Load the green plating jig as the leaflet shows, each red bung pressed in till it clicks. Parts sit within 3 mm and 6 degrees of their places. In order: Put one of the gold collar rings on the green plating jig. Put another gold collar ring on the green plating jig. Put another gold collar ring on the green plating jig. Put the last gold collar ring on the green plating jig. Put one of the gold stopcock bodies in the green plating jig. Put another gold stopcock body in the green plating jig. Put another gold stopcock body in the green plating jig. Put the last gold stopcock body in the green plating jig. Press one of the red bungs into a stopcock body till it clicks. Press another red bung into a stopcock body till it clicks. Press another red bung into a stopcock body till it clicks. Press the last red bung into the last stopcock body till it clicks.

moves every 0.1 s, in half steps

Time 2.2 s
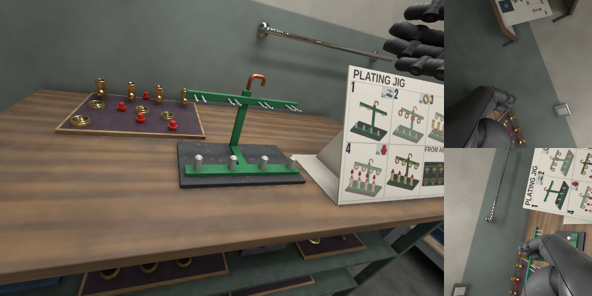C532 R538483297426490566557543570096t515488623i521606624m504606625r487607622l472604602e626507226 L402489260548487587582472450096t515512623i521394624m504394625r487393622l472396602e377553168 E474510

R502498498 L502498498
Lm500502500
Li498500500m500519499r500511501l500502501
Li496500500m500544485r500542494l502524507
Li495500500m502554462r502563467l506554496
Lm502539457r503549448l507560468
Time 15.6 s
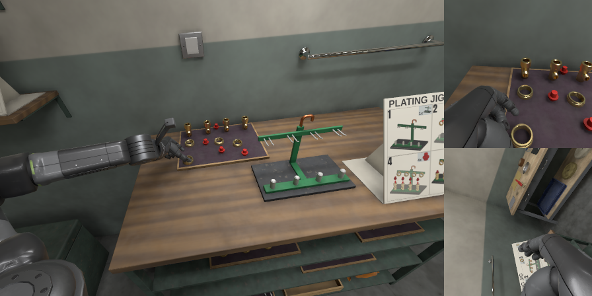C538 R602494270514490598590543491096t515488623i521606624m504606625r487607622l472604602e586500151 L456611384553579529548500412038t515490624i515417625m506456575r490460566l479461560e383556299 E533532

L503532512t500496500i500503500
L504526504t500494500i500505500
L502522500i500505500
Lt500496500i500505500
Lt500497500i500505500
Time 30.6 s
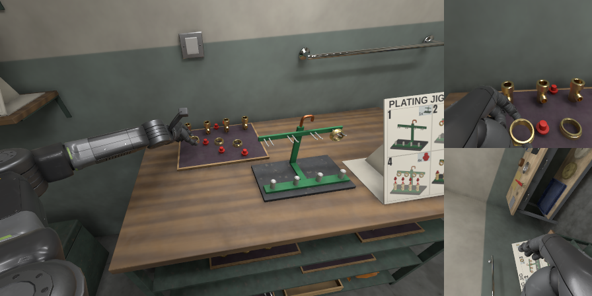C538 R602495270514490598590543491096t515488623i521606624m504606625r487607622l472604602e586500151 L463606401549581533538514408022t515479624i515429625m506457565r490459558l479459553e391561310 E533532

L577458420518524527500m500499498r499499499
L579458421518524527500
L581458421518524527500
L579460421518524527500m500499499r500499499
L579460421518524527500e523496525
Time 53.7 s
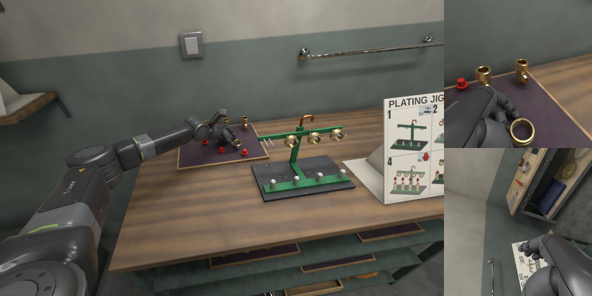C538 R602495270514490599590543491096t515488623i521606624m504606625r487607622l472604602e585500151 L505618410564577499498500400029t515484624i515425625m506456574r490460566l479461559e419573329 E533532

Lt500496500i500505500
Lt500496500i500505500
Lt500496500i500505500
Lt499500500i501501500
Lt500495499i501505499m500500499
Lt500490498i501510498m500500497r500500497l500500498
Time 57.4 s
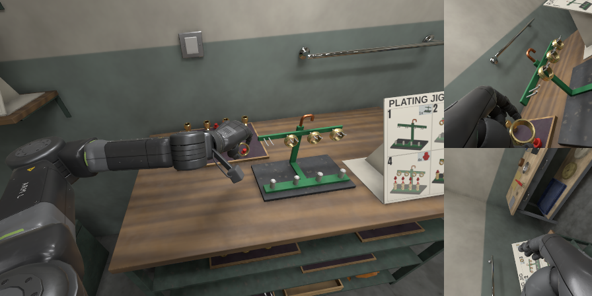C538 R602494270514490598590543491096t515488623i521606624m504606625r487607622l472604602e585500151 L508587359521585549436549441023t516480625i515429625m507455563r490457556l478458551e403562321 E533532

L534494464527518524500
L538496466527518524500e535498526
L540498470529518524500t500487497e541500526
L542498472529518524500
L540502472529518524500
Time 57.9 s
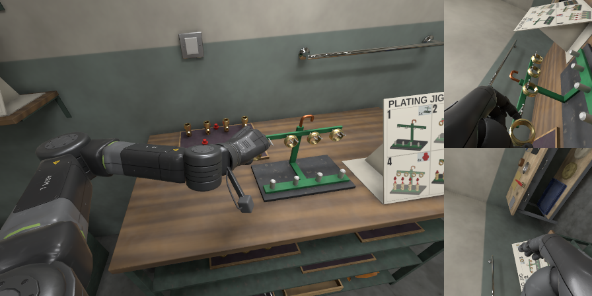C538 R602495270514490598590543491096t515488623i521606624m504606625r487607622l472604602e585500151 L517586351514573567418546467023t516480624i515429625m507455563r490457556l478458551e412563327 E533532

L542502474527518524500
L545502487527516522500
L550500501525516522500
L543500521517512515500
L532498534
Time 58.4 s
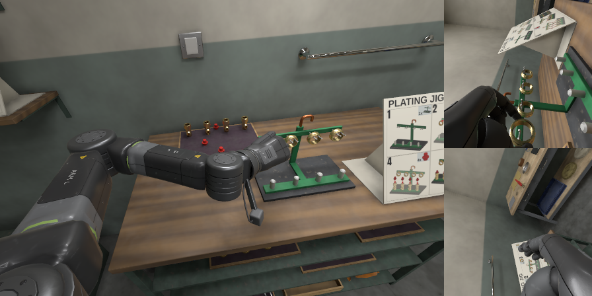C538 R602495270514490598590543491096t515488623i521606624m504606625r487607622l472604602e585500151 L527586351512560579408537486023t516480624i515429625m507455563r490457556l478458551e423565332 E533532

L516500529
L507498514
hold
L500498500502500500500
hold
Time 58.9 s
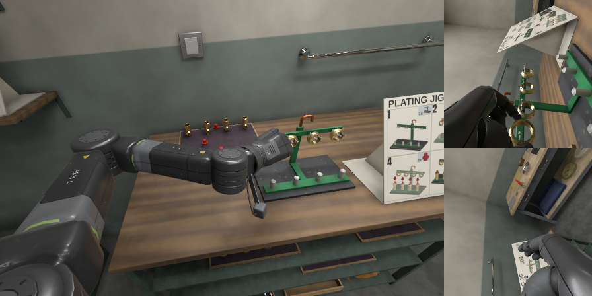C538 R602495270514490598590543491096t515488623i521606624m504606625r487607622l472604602e585500151 L529586354512559579408537486023t516480624i515429625m507455563r490457556l478458551e424565332 E533532

hold
L497498514
L494496532
L489496543e482490493
L489498543e484486495
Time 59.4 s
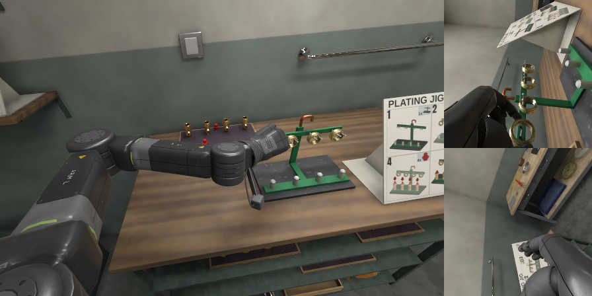C538 R602495270514490598590543491096t515488623i521606624m504606625r487607622l472604602e585500151 L528586360512559580408537486023t516480624i515429625m507455563r490457556l478458551e423564332 E533532

L492504536e488494495
L494508526
L497512514
L498514506
hold
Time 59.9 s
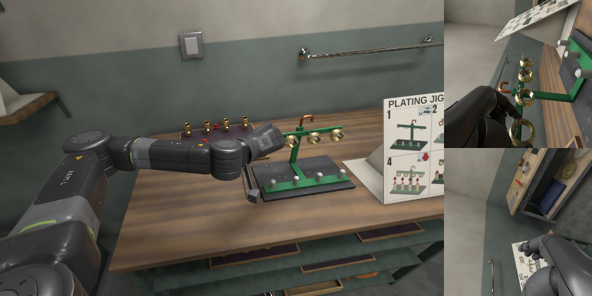C538 R602495270514490598590543491096t515488623i521606624m504606625r487607622l472604602e585500151 L528589365512559579408537486023t516480624i515429625m507455563r490457556l478458551e421564331 E533532

hold
hold
L500502500t501490499i501510498
Lt500497500i500503500
Lt500501500i500499500
Lt500501500i500499500
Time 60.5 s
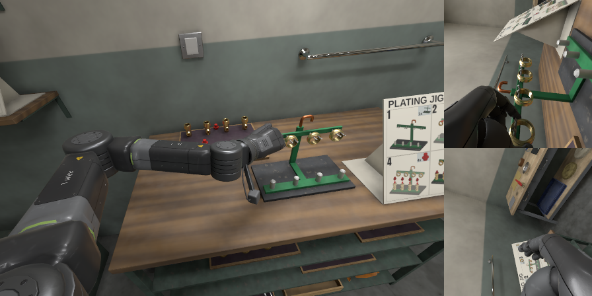C538 R602495270514490598590543491096t515488623i521606624m504606625r487607622l472604602e585500151 L528589365512559580408538486024t516481625i515428626m507455563r490457556l478458551e421565331 E533532

Lt500502500i500499500
L500500500t500503500i500498500
Lt500504500i500495500m500501502r500501501l500501501
Lt500502500m500501506r500500503l500500503
Lm500502507r500502505l500501504
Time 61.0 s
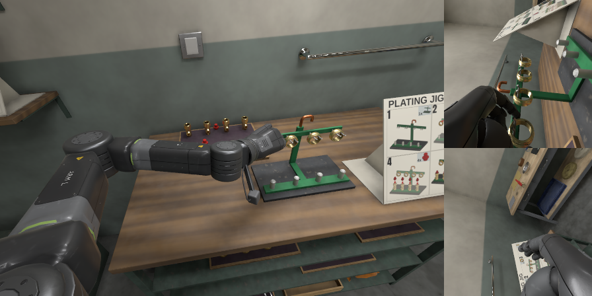C538 R602495270514490598590543491096t515488623i521606624m504606625r487607622l472604602e585500151 L528589365512559579408537486030t515485624i515423626m507456565r490457557l478459552e421565331 E533532

L501498490m500501507r500501503l501503504
L504494466498500498500m500500505r500503504l501502505
L498486462494496494500m500499504r500502504
L476474495489488485500
L454464535483480477500r500500502l500500502
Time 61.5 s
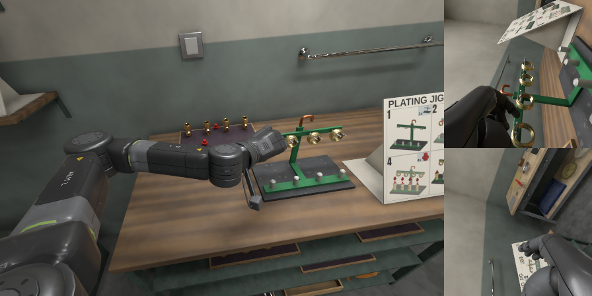C538 R602495270514490598590543491096t515488623i521606624m504606625r487607622l472604602e585500151 L526587360512562578410541482031t516485624i515422626m507456574r490461564l479461558e420565331 E533532

L440460559482476473500
L438460566480476471500r500499501e457482477
L440460567480476471500e459480478
L440460567480476471500
L440462565482476471500
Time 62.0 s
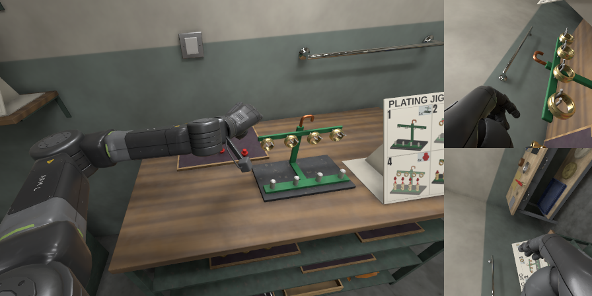C538 R602495270514490598590543491096t515488623i521606624m504606625r487607622l472604602e585500151 L512578376513572568428554457031t516485624i515422626m506456574r490460565l478461560e410561325 E533532

L440470563482476471500
L442476561482476473500
L440480559480476473500
L441486557480476471500
L441494553480476471500
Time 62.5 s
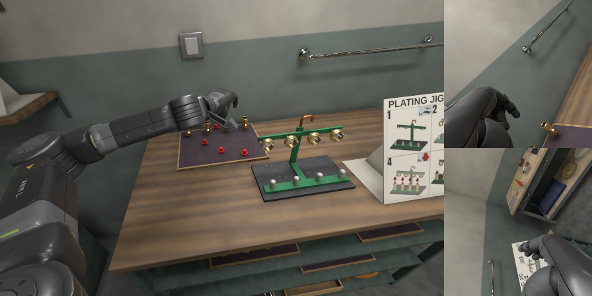C538 R602495270514490599590543491096t515488623i521606624m504606625r487607622l472604602e585500151 L498573391519580557453558434031t516485624i515422626m506456574r490460566l478461560e404560322 E533532

L443502549482476473500
L441506549482476473500
L441510549482476471500e487494489
L443514545480476471500
L441518543480476471500
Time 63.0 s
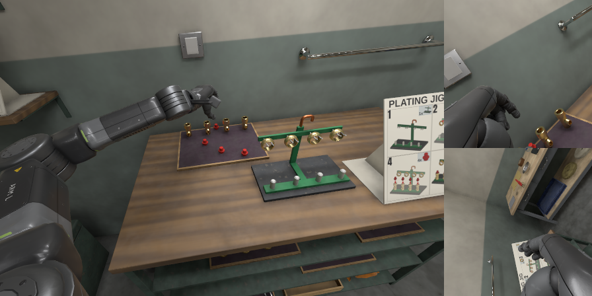C538 R602495270514490599590543491096t515488623i521606624m504606625r487607622l472604602e585500151 L484575403528584547482553417031t516485624i515422626m506456574r490460566l478461560e400559319 E533532

L443524541480476473500
L444530539482476473500
L444532537482476473500
L442536537480476473500
L444536537480476473500
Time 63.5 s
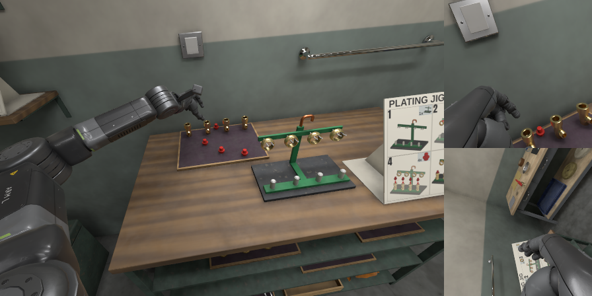C538 R602495270514490599590543491096t515488623i521606624m504606625r487607622l472604602e585500151 L472582412538584539508539408031t516485624i515422626m506456574r490460566l478461560e398561317 E533532

L444538535482476471500
L444540535482476471500
L442540535480476473500
L444538535480476473500
L444538535482476473500
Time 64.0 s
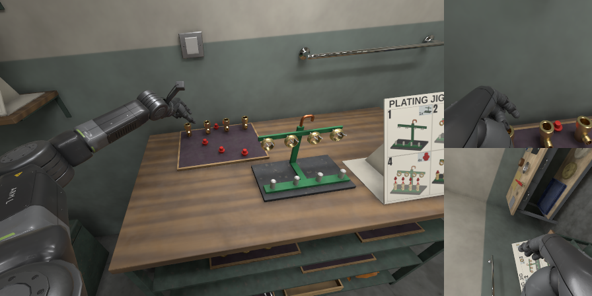C538 R602495270514490599590543491096t515488623i521606624m504606625r487607622l472604602e585500151 L457592422551580533536515408031t516485624i515422626m506456574r490460566l478461560e399563318 E533532

L450536531483478475500
L465534522487484481500
L479528513493490490500
L492514506
Le500494500
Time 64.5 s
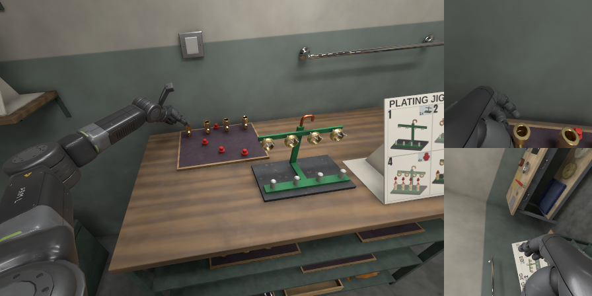C538 R602495270514490599590543491096t515488623i521606624m504606625r487607622l472604602e585500151 L450600428558575531548500412031t516485624i515422626m506456574r490460566l478461560e401565319 E533532

hold
hold
hold
L504508508
L503518514
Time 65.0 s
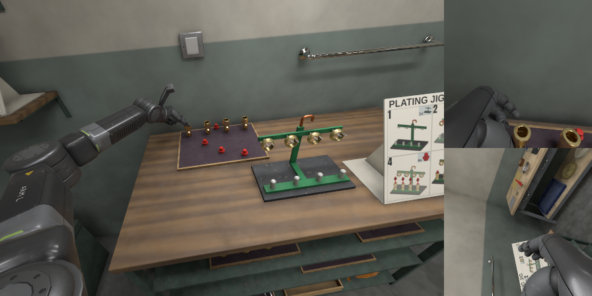C538 R602495270514490599590543491096t515488623i521606624m504606625r487607622l472604602e585500151 L450601429558575532548500412031t516485624i515422626m506456574r490460566l478461560e402564319 E533532

L505524514
L504522508t499497500i500504500
L502520502t499495500i500506500
L502516500t500495500i500506500
L502510498t500495500i500507500
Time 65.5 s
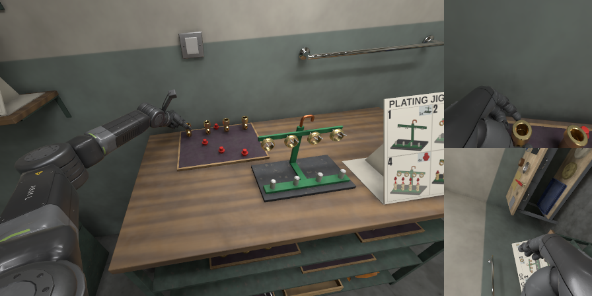C538 R602495270514490599590543491096t515488623i521606624m504606625r487607622l472604602e585500151 L450607431558575532548500412024t515481625i515427626m507456574r490460566l478461560e404566321 E533532

Lt500496500i500507500
Lt500496500i500507500
Lt500495500i500507500
Lt500495500i501507500
Lt500497499i501505498
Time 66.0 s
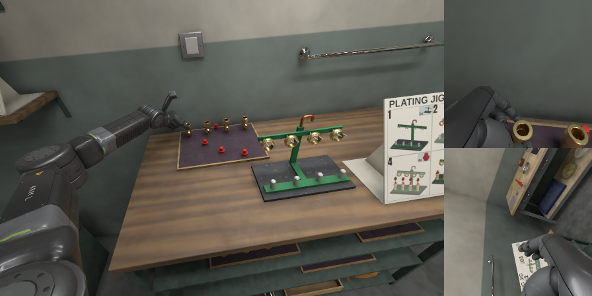C538 R602495270514490599590543491096t515488623i521606624m504606625r487607622l472604602e585500151 L450607430558575532548500412016t515476625i515435627m507456574r490460566l478461560e404567321 E533532

Lt500493498i501510497m500500498r500500499l501500498
Lt501487497i501514496m500500497r500500497
Lt502485497i502513496m500500497l501500497
Li502514496m500500497r500500497
Lm500500497r500500497l501500497
Lm500500497
